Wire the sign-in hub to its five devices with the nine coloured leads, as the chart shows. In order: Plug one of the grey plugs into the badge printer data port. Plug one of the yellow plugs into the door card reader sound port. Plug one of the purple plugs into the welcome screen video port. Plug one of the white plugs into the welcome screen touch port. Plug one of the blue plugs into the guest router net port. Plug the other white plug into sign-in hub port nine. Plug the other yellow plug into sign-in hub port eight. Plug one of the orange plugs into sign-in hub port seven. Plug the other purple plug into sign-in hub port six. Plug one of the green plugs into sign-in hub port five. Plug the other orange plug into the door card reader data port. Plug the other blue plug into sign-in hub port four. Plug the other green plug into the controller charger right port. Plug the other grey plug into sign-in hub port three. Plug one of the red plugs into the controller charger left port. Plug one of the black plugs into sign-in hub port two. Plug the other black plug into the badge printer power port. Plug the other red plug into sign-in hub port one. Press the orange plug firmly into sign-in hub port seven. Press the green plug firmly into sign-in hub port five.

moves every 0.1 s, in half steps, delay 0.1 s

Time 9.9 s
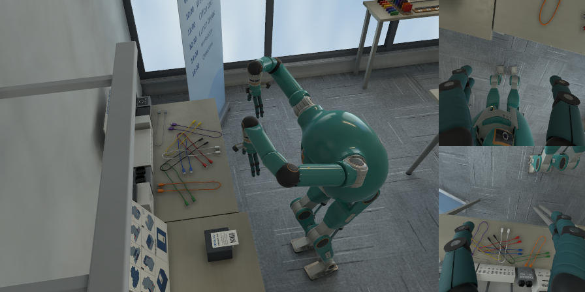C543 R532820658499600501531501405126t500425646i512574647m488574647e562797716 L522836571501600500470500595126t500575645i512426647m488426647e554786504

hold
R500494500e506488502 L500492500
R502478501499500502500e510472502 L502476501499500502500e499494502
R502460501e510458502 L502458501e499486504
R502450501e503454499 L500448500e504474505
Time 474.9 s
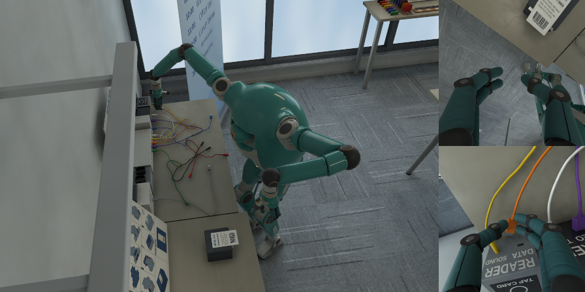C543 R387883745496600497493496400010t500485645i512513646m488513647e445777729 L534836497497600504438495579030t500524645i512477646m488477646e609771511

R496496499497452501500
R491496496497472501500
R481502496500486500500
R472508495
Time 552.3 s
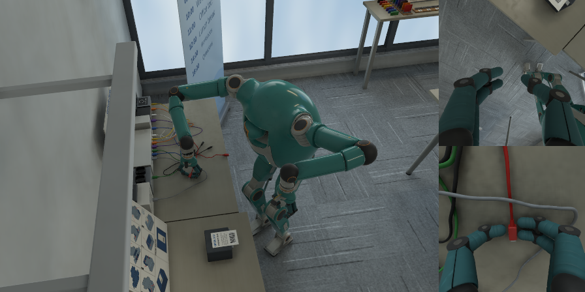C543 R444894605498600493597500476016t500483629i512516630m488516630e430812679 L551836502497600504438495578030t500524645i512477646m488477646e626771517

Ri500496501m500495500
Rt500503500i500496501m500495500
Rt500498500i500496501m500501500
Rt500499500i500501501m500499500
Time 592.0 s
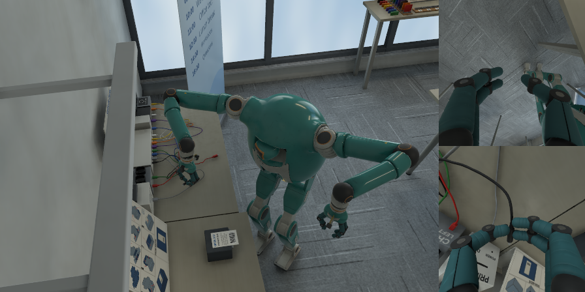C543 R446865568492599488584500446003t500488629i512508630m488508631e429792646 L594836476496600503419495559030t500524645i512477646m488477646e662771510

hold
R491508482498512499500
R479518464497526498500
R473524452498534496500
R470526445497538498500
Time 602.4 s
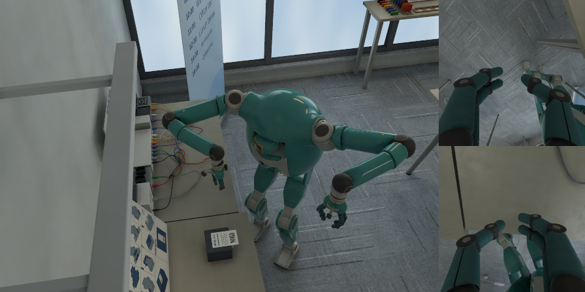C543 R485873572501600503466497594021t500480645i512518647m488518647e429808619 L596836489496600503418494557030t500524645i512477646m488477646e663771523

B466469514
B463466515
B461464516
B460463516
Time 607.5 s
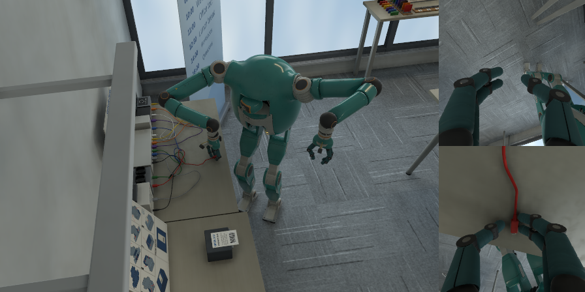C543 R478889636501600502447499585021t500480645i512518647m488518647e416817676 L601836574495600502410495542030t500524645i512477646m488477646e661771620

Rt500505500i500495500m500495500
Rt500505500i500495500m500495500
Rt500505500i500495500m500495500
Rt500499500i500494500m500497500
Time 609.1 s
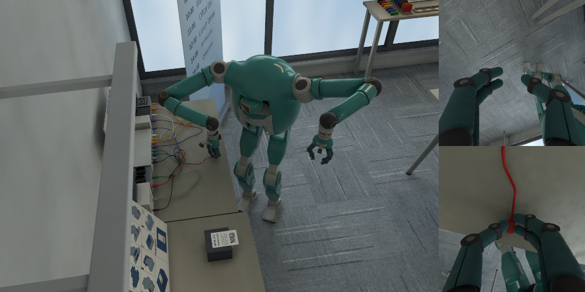C543 R478886637501600503447498585007t500486645i512510646m488510646e415816676 L601836574495600502410495543030t500524645i512477646m488477646e661771620

R497478498
hold
hold
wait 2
R497498486501522498500
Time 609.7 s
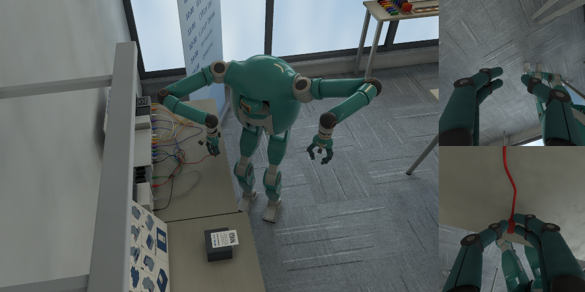C543 R477882636501600503447498585007t500486645i512510646m488510646e415813676 L601836574495600502410495542030t500524645i512477646m488477646e661771620

R495498475502546497500
R494496467502564497500
R492496458502576497500
R489494456501582496500
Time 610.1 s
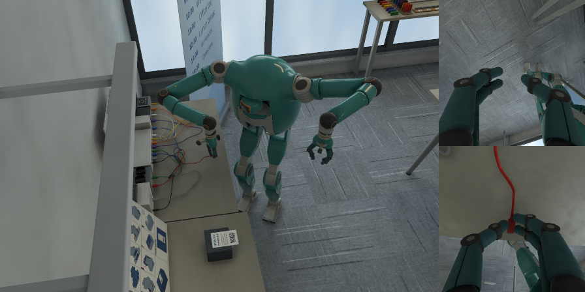C543 R476881631504600504474498597007t500486645i512510646m488510646e415814676 L601836574495600502410495543030t500524645i512477646m488477646e661771620

R486494456499584494500
R482494456498584496500
R479494456497582498500
R476494457497582498500
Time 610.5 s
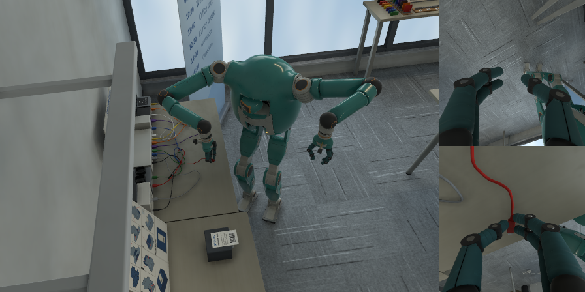C543 R473880621510599500536497593007t500486645i512510646m488510647e415815676 L601836574495600502410495543030t500524645i512477646m488477646e661771620

R472494456497584498500e498498503
R467494460496584499500e497496505
R463492462494584501500e497498505
R460494467494582501500
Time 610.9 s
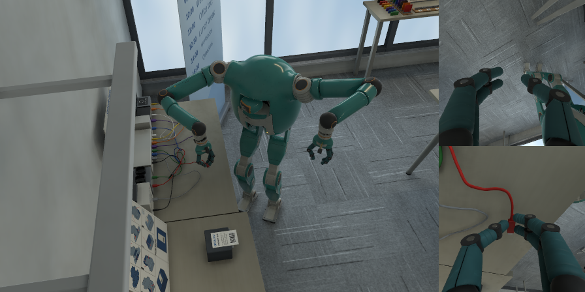C543 R467878612510599491584496554007t500486645i512510646m488510647e415815677 L601836574495600502410495543030t500524645i512477646m488477646e661771620

R456494472494582501500
R451492476497584501500
R449492479497584501500
R447494485496584502500
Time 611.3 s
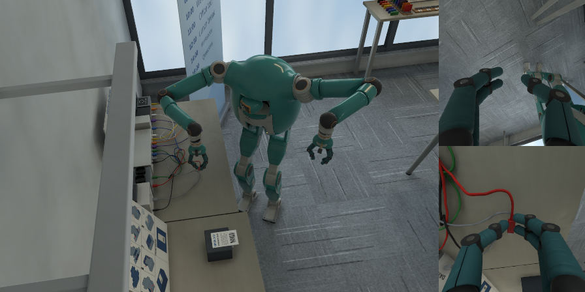C543 R457876605503599484600496494007t500486645i512510646m488510647e414815678 L601836574495600502410495543030t500524645i512477646m488477646e661771620

R445496491496584502500
R442494499497580501500
R438496505500574500500
R438496513500568500500
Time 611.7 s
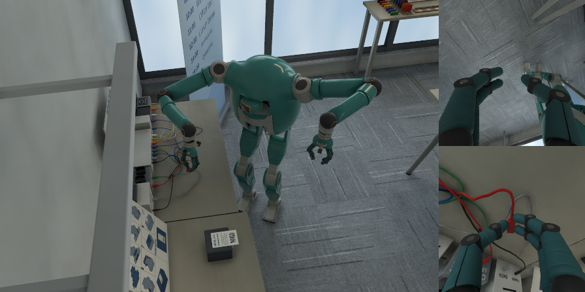C543 R445875603493598483577495437007t500486645i512510646m488510647e414816680 L601836574495600502410495542030t500524645i512477646m488477646e661771620

R442500521501564498500e488490524
R441500525499562497500
R442502528499556497500
R442504531501536496500
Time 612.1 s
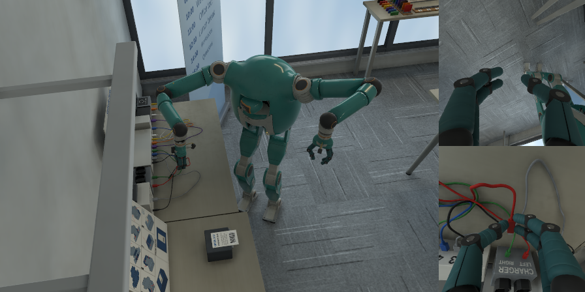C543 R431875607489599489537494407007t500486645i512510646m488510647e412814685 L601836574495600502410495542030t500524645i512477646m488477646e661771620

R444508532500516493500
R444510532501500491500
R443514529502490490500
R444518522501490491500
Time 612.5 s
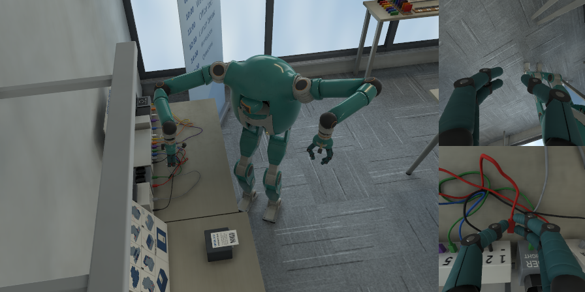C543 R419876614492599491521493403007t500486645i512510646m488510647e409813694 L601836574495600502410495543030t500524645i512477646m488477646e661771620

R445524513501494496500
R455522505499496497500
R471516499
R486508500
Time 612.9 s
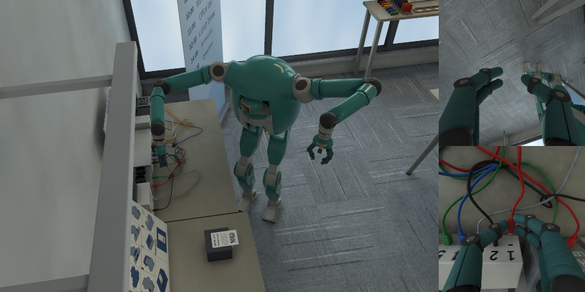C543 R407881617497600491526492404007t500486645i512510646m488510647e408813698 L601836574495600502410495542030t500524645i512477646m488477646e661771620

hold
R500500500
hold
hold
hold
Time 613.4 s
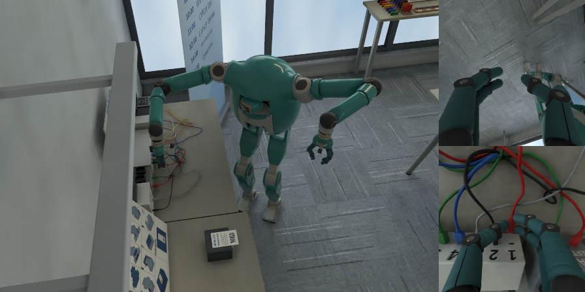C543 R405882617497600491526492404007t500486645i512510646m488510647e409813697 L601836574495600502410495543030t500524645i512477646m488477646e661771620

hold
R491500496
R483500493500498500500
R481500492
R480502494
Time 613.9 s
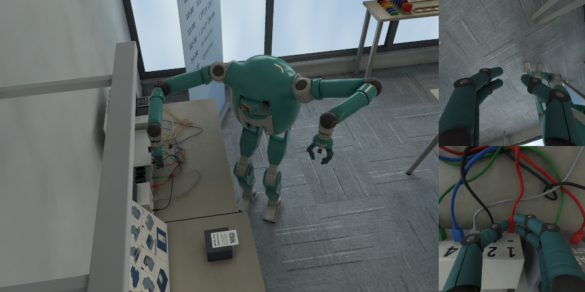C543 R403882616497600491527492404007t500486645i512510646m488510647e409814697 L601836574495600502410495543030t500524645i512477646m488477646e661771620

R488502496
hold
hold
hold
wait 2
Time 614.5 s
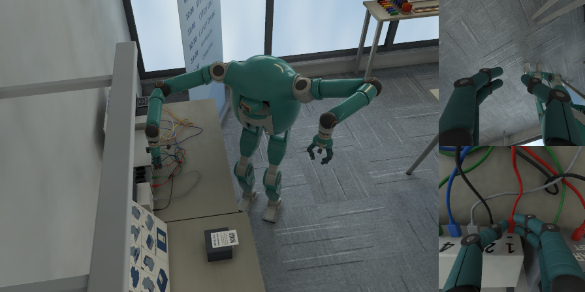C543 R401882616497600491527492404007t500486645i512510646m488510647e409814696 L601836574495600502410495543030t500524645i512477646m488477646e661771620

hold
R497496501498500499500
R497494501
R496496499
hold
R497500498
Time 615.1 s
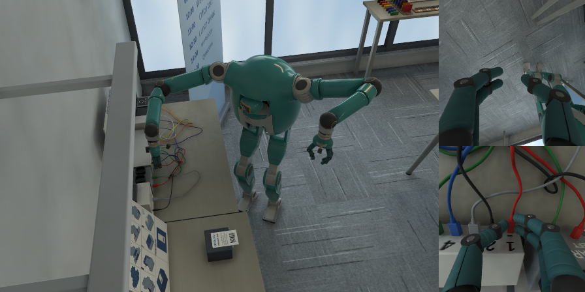C543 R400881616498599490527491404007t500486645i512510646m488510647e409814696 L601836574495600502410495543030t500524645i512477646m488477646e661771620

R496502499
hold
R497500501
R496500499500502500500
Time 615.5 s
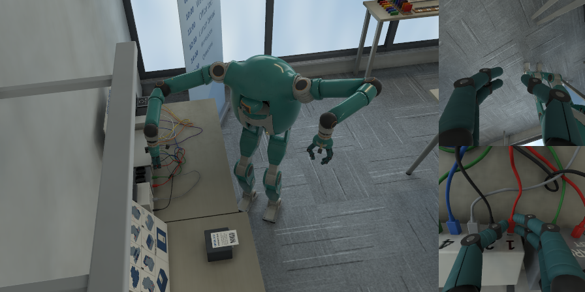C543 R400882615498599490527491404007t500486645i512510646m488510647e409814696 L601836574495600502410495542030t500524645i512477646m488477646e661771620

R493500500
Rt500508497i500494498m500493497
Ri500493498
hold
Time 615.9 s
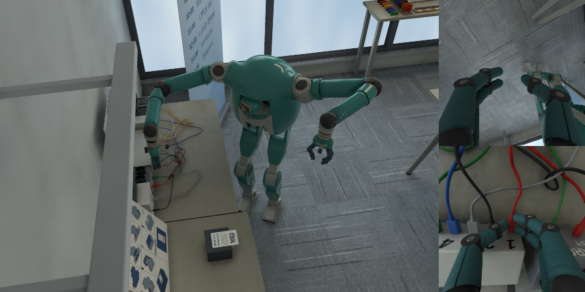C543 R399882615498599490527491404007t500487645i512510646m488510647e409814696 L601836574495600502410495542030t500524645i512477646m488477646e661771620

hold
R496500499
hold
hold
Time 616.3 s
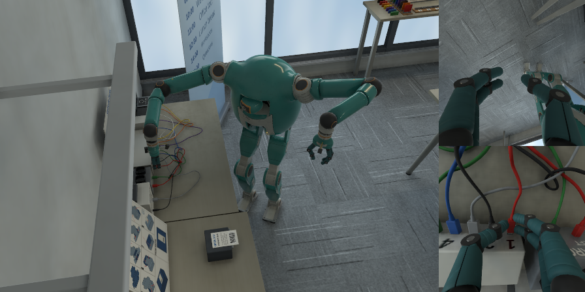C543 R399882615498599490527491404007t500487645i512510646m488511647e409814695 L601836574495600502410495542030t500524645i512477646m488477646e661771620

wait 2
R494500501502500501500t500510496i500492497m500491497
R493498500t500511496
R491498499502500504500m500491496
R491498499502500504500i500491497m500490496
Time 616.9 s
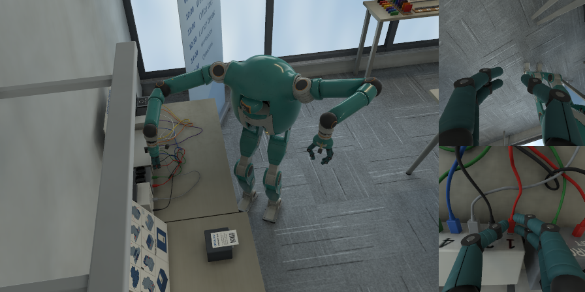C543 R399882615498600491527492404006t500487645i512510646m488511647e409814695 L601836574495600502410495542030t500524645i512477646m488477646e661771620

R487500498
R481500499502500501500
R478500500
R474500499
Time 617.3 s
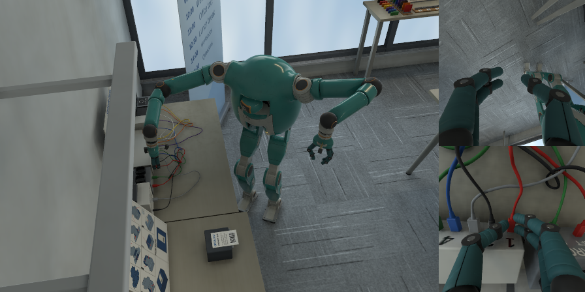C543 R398881615497600493527494404006t500487645i512511647m488510647e409814694 L601836574495600502410495542030t500524645i512477646m488477646e661771620

R476500500501502503500
hold
hold
hold
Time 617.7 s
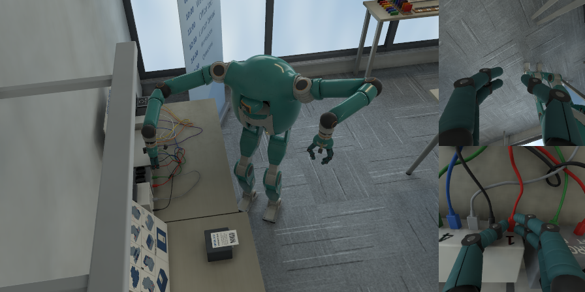C543 R397881615498600493527494404007t500487645i512511647m488510647e409814693 L601836574495600502410495542030t500524645i512477646m488477646e661771620

hold
R490500500t500510496i500491497m500492497
R499500502t500504498i500497498m500498498
Rt500497500i500504500m500505500
Rt500495501i500506500m500507500
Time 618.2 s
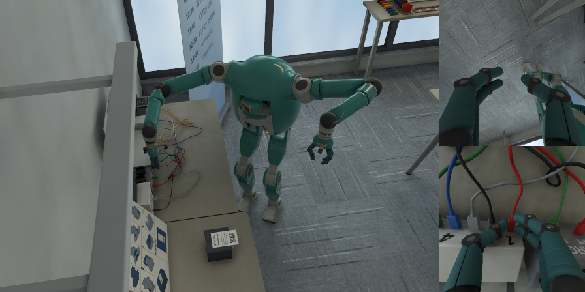C543 R398881615497600493527494404007t500487645i512511647m488511647e409814693 L601836574495600502410495543030t500524645i512477646m488477646e661771620

R498500499t500494501i500507500m500507500
R501498498t500496500m500504500
R506494499t500499500i500502500m500501500
R509484501
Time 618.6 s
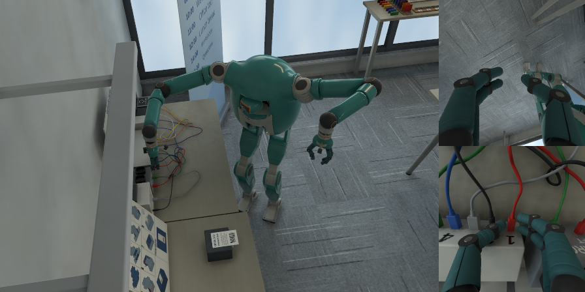C543 R397881615496600493527494404019t500481646i512518647m488518647e409814693 L601836574495600502410495543030t500524645i512477646m488477646e661771620

R523468502i500499500
R542454502502500501500e495472507
R563448507503500499500
R578446508504500498500t500496500i500504500m500504500
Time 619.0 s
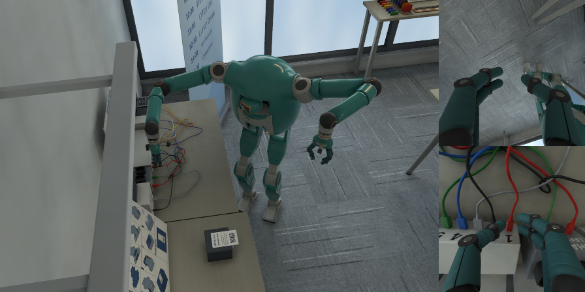C543 R403875615496600493527495404019t500481646i512518647m488517647e409810695 L601836574495600502410495543030t500524645i512477646m488477646e661771620

R586448509504500498500t500488500i500512500m500512500
R586446509504500498500t500480500i500520500m500520500
R586446509507500497500t500479500i500521500m500521500
R585448508508500496500m500515500
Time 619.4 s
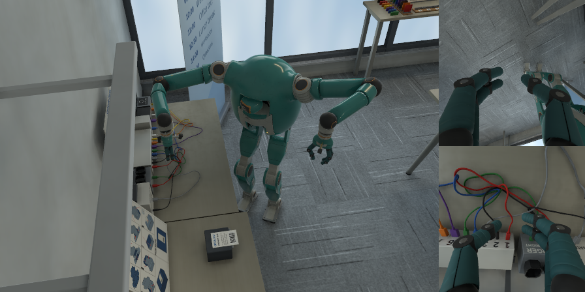C543 R421863617497600496527497404040t500470646i512528647m488528647e408806694 L601836574495600502410495543030t500524645i512477646m488477646e661771620

R579454506
R567462505504500498500
R548470504
R532480503
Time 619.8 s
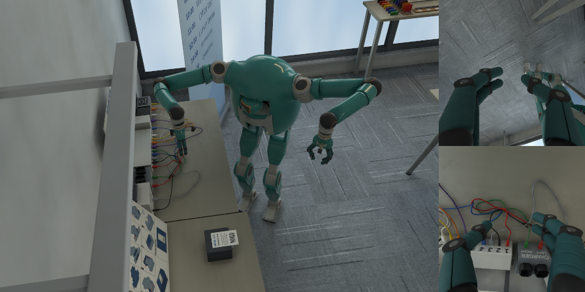C543 R438853619499600500527500404068t500457646i512542647m488542647e409804688 L601836574495600502410495543030t500524645i512477646m488477646e661771620

R518490503
hold
hold
hold
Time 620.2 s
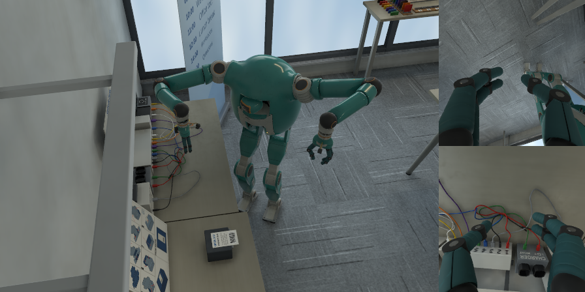C543 R443850620500600500527500404069t500456646i512542647m488542647e410804687 L601836574495600502410495543030t500524645i512477646m488477646e661771620

R480502518504490501500t500508500i500492500m500492500
R462504537510478502500t500512500i500488500m500488500
R454510546515468503500t500512500i500488500m500488500
R454516546517464504500t500512500i500488500m500488500
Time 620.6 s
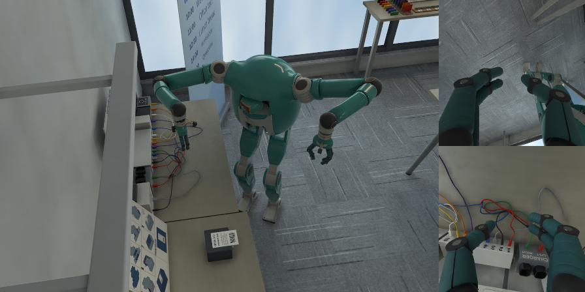C543 R437851625498600505537505407052t500465646i512534647m488534647e409803690 L601836574495600502410495543030t500524645i512477646m488477646e661771620

R454518546518458510500t500513500i500488500m500487500
R456520542516454511500t500513500i500487500m500487500e496486524
R457522541518454513500t500506500i500495500m500495500
R460522540517454514500t500509497i500493498m500493498
